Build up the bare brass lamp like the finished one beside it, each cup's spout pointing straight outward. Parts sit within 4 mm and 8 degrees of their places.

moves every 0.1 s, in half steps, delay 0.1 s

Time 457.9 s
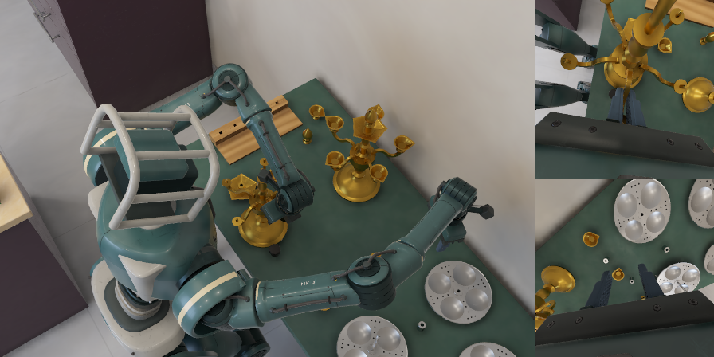C559 R602856425500600500522500402046e549795371 L504863449479592532584500555007e478791492

L500510500
L500508498
L500506498
L500506500
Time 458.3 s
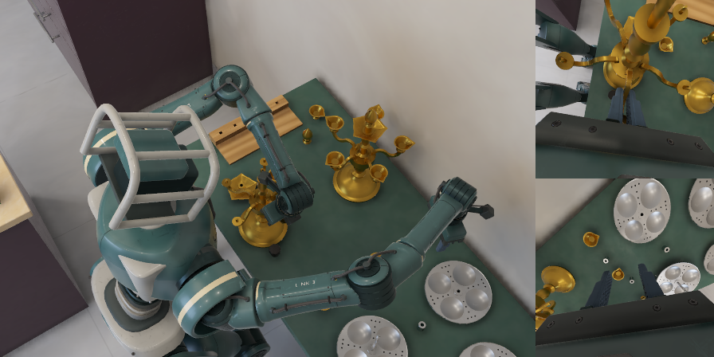C559 R602856425500600500522500402046e549795371 L504865449479592532584499555007e479793492

L500506500
L500502500
hold
hold
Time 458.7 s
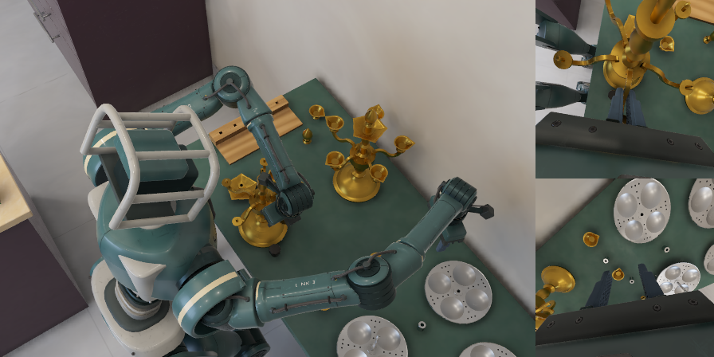C559 R602855425500600500522500402046e549795371 L503867449479592532584500555007e479793492

L500506500
L500514500
L500516500
L500514500
L500510500
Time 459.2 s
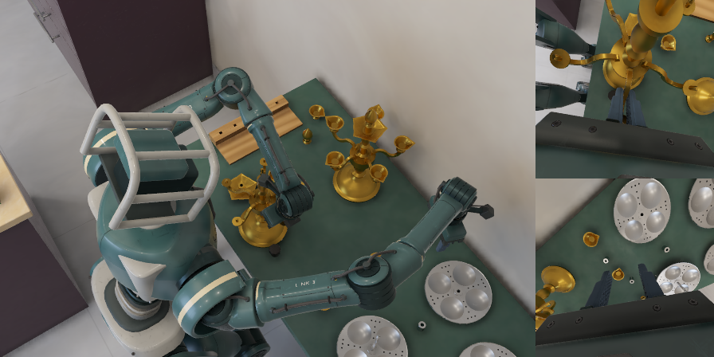C559 R602856425500600500522500402046e549795371 L504869449479592532584500555007e480795492

L500508500500500500513
hold
hold
hold
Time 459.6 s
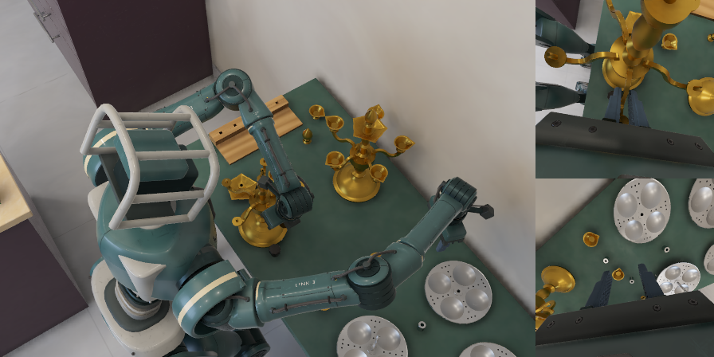C559 R602855425500600500522500402046e549795371 L504871449479592532584500555020e480795492

hold
hold
L500480500
L500456500
L506432503498504498500e484462505
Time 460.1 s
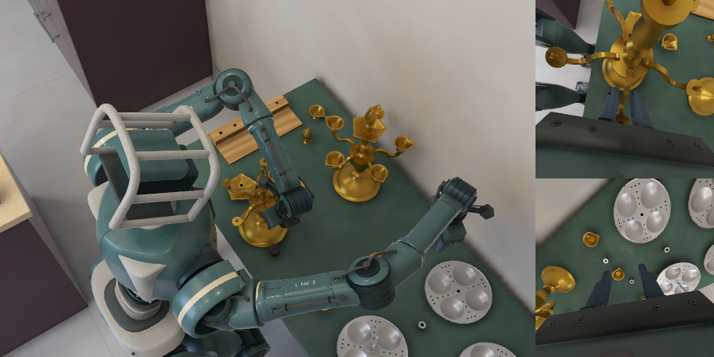C559 R602856425500600500522500402046e549795371 L504869449479592532584500555020e480795492

L519422508494512497540e479460512
L549430528483534493540e471474537
L572446550471556488540e463496563
L568468575461570489532e450520593
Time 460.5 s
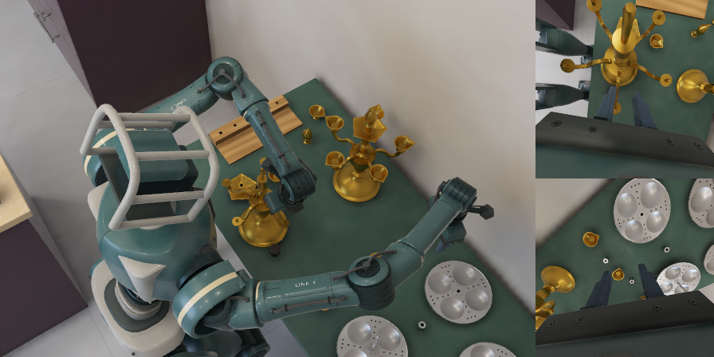C559 R602855425500600500522500402046e549795371 L511853453488596527592500539037e473788500

L546486590459574493500
L514502597460574497500
L490516597460572501500
L472534595462570507500
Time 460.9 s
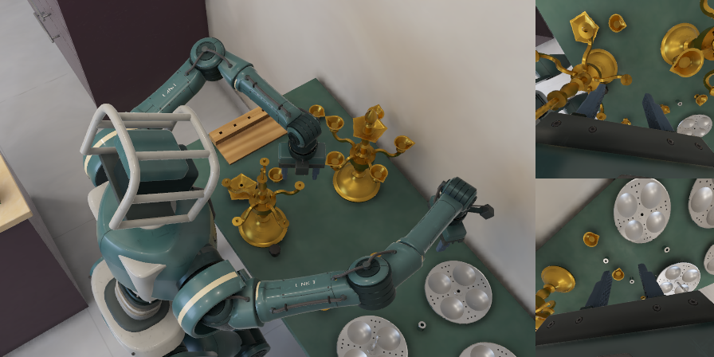C559 R602856425500600500522500402046e549795371 L518850470499600502600501493064e463795517

L462548594467566511500e438560555
L457566584471560514500e457556536
L456582574475556516500e472558522
L465596557481546514500e489558511
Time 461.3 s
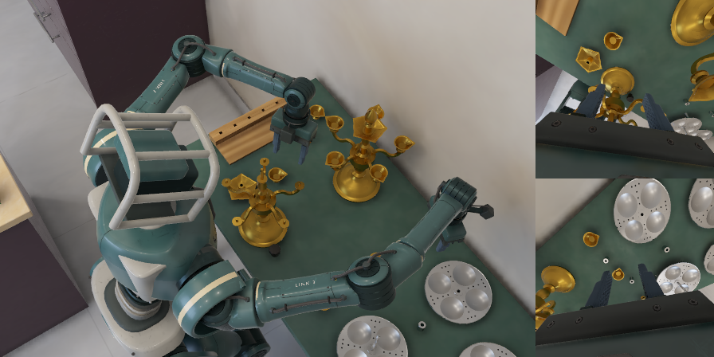C559 R602855425500600500522500402046e549795371 L511860489487597479585500448064e449809530

L475602540487534511500e502552500
L486596525495518506500
L493584515
L499566506
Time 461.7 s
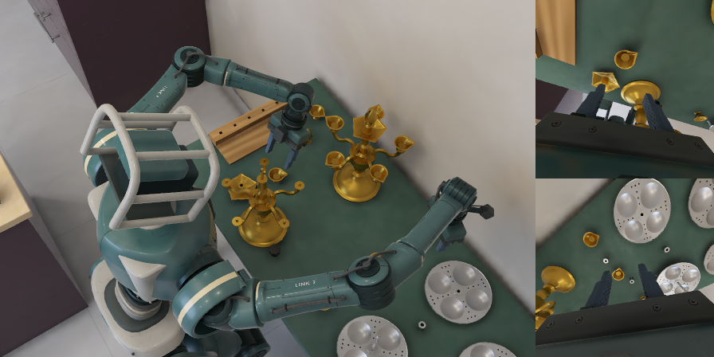C559 R602856425500600500522500402046e549795371 L505881499472592474569500428064e448821531

L500550502
L502528500
hold
hold
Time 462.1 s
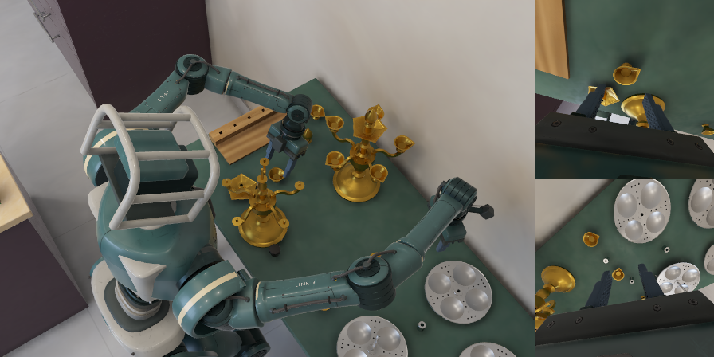C559 R602856425500600500522500402046e549795371 L504892500472593474569500428064e449826530

hold
hold
L496516500500504500500
L492534503500508500494
L492546503500508500500
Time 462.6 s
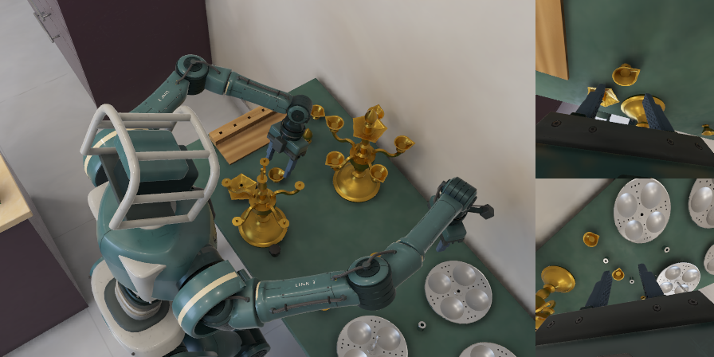C559 R602855425500600500522500402046e549795371 L504893500472593474568500427064e449827530

L494546501e502514496
L498540498
L500528500
L500514500
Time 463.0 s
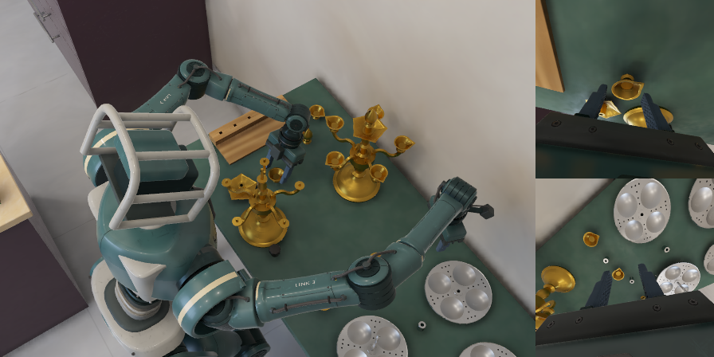C559 R602855425500600500522500402046e549795371 L503903500471593475566500425058e449831529

L500504500
hold
L500500500500500500485
hold
hold
